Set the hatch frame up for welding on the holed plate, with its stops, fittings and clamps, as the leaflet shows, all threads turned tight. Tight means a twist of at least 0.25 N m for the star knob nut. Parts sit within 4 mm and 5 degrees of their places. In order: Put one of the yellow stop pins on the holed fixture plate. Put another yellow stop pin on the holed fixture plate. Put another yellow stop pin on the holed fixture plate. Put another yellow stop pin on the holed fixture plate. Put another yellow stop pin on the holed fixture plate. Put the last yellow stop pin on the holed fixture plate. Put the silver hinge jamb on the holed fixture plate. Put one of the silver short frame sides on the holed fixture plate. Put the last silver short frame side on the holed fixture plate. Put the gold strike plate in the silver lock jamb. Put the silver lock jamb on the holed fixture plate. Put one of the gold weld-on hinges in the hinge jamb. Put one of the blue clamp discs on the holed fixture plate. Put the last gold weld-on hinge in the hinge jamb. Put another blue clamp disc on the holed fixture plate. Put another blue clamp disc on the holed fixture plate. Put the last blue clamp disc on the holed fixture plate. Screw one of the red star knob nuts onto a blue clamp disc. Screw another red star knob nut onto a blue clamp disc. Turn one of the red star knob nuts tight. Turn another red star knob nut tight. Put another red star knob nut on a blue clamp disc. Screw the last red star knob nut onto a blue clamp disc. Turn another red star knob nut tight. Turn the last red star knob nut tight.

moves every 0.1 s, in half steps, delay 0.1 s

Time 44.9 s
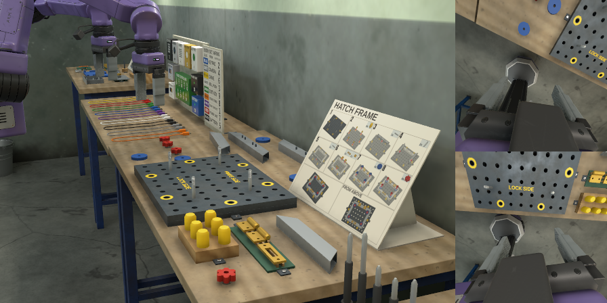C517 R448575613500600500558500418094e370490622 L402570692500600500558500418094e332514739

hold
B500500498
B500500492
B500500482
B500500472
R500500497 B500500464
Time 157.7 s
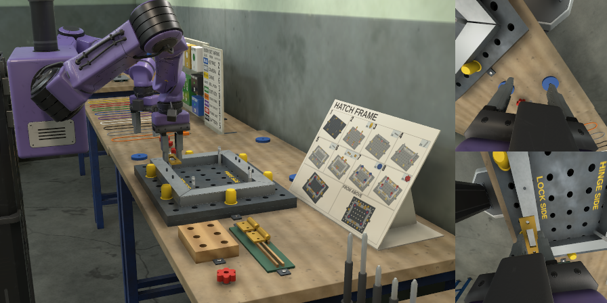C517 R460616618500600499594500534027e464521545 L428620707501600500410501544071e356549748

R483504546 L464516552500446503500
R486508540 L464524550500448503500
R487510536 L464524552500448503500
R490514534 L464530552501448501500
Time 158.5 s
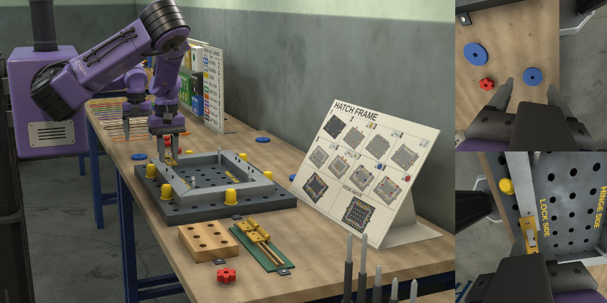C517 R456622628500600500594500534027e467522557 L420630721501600499400501496071e338584739

R500532503
L499522501
L497508500500500500500
hold
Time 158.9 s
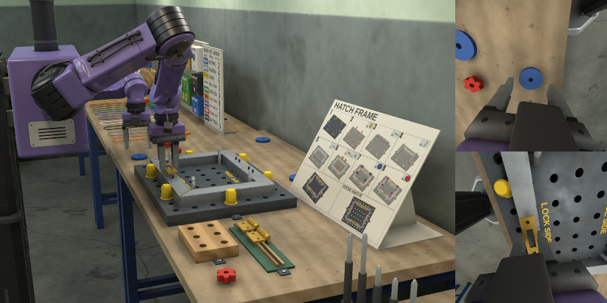C517 R456627629500600500594500534027e469525561 L419637723500600500400500491071e336587736

hold
hold
hold
R503500500
R504502502500498500500
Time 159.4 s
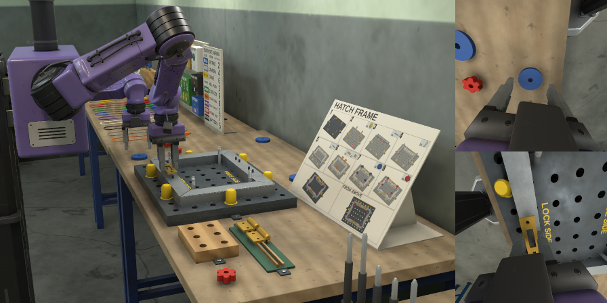C517 R456627629500600500594500534027e469525561 L418638723500600500400500491071e335587736

R506506500
R504510502
R503514500
R500514500
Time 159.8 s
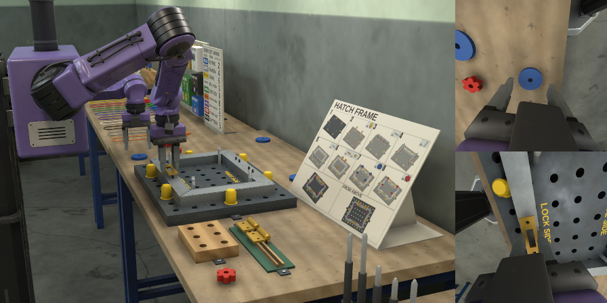C517 R457629629500600500594500535027e469526561 L418638723500600500400500491071e335587736

R500516500
R500516500
hold
R500508500500500500515
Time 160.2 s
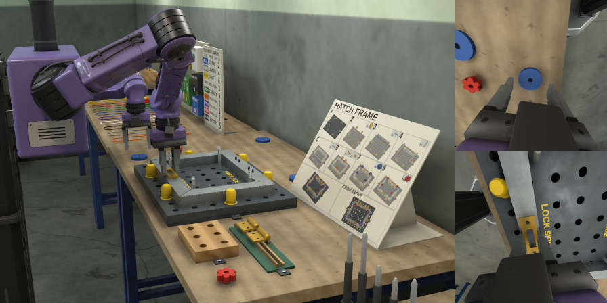C517 R457631629500600500594500535027e470527562 L418638723500600500400500491071e335587736

hold
hold
hold
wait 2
R500484497
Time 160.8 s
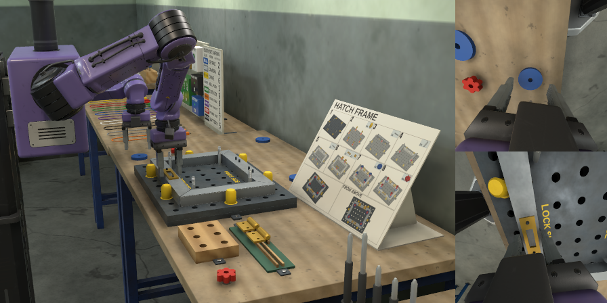C517 R457631630500600500594500535042e470527563 L418638723500600500400500491071e335587736

R505466493
R516444479e489478450
R533432459500500500503e486478423
R555442430e486490393
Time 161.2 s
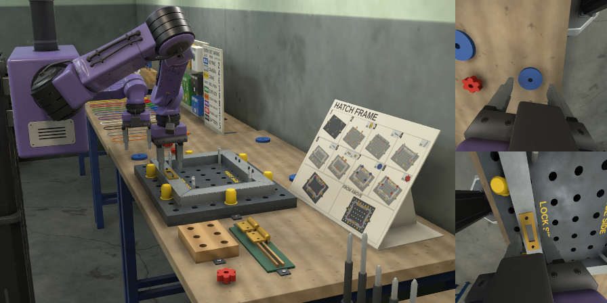C517 R458626628500600500594500534042e469525560 L418638723500600500400500491071e335587736

R579460403500500500504e482504372
R595482379e479522359
R606494367500500500503e470534356
R610500360e463542360
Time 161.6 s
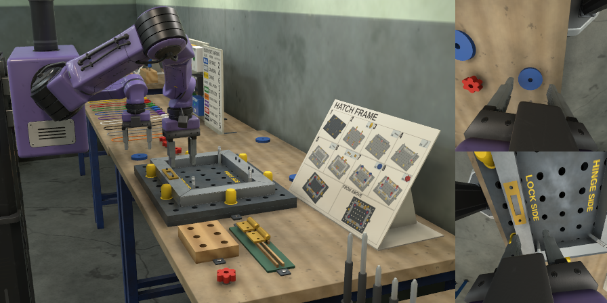C517 R472620611500600501594500535050e465526537 L418638723500600500400500491071e335587736

R612500359e457548371
R613502357e453550385
R613502357497498500505e453552399
R613502354
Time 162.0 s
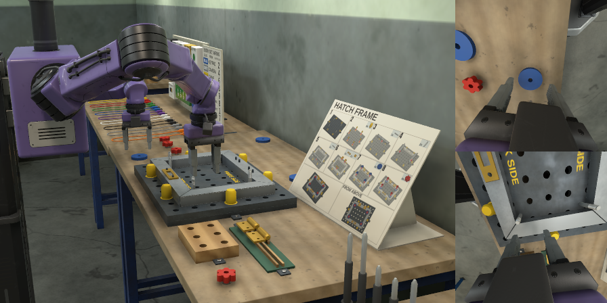C517 R488620590500600501594500535055e458534518 L418638723500600500400500491071e335588736

R612502356
R606510364
R595522376
R576548402
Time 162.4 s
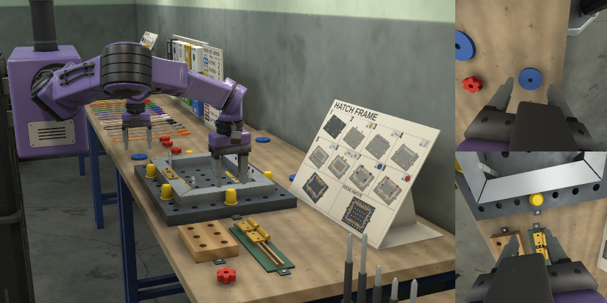C517 R503620572500600501594500535055e454539510 L418637723500600500400500491071e335588736

R555572430e506532495
R533578459e513530502
R518568478
R509544492
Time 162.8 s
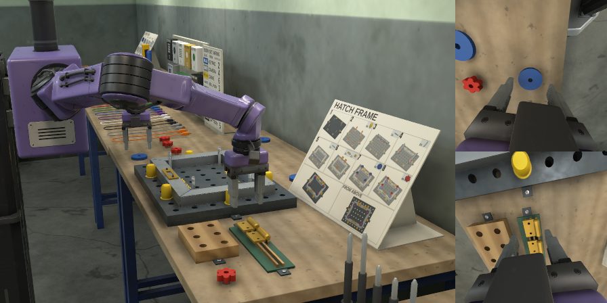C517 R511630561500600500594500535055e454544508 L418637723500600500400500491071e335588736

L500500500
R500508500
hold
hold
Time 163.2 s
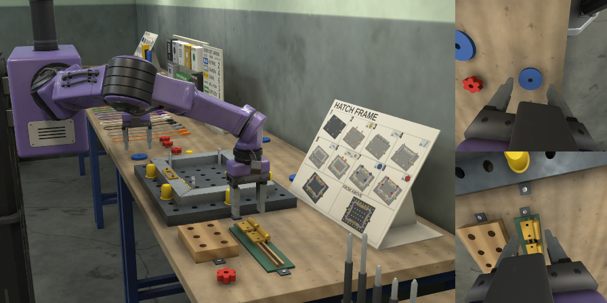C517 R511634561500600500594500535055e455546509 L418638723500600500400500491071e336587736

R500500500
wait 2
R500508500
R500518500
R500534500
R501544501500502500500
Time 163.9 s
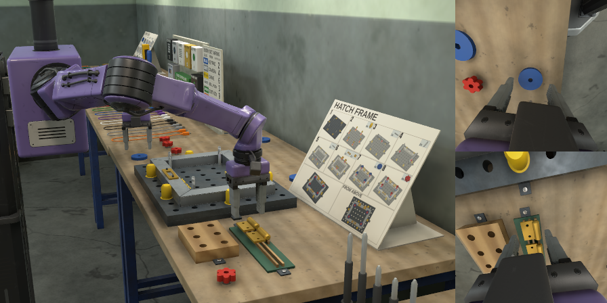C517 R511635561500600500594500535055e455546509 L418637723500600500400500491071e336587736

R501544501
R500538500
R500524500
hold
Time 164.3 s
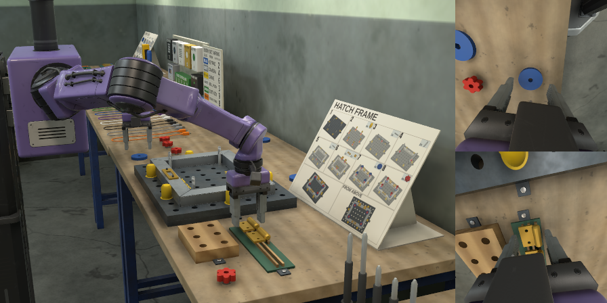C517 R512642561500600500594500534055e457547511 L418638723500600500400500491071e336587736

hold
hold
hold
R500500500500500500478
hold
